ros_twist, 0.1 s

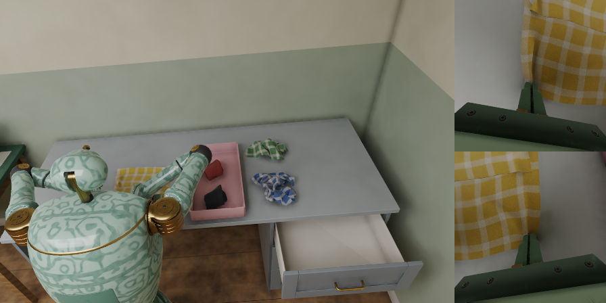R 392 -95 16, 38 -1 -93, -1 -100 1, 2. L 400 111 16, 38 -3 -92, -9 -100 -1, 2. Base. Camera -579 -474 1179, 75 1 -66, -4 -100 -7

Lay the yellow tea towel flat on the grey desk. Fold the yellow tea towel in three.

right_twist: {linear: {x: 0.022, y: 0.000, z: 0.070}, angular: {x: 0.00, y: 0.18, z: -0.13}}
right_gripper: {position: 0.000}
left_twist: {linear: {x: 0.027, y: -0.002, z: 0.071}, angular: {x: 0.00, y: 0.24, z: 0.26}}
left_gripper: {position: 0.000}
cmd_vel: {linear: {x: 0.000, y: 0.000}, angular: {z: 0.00}}
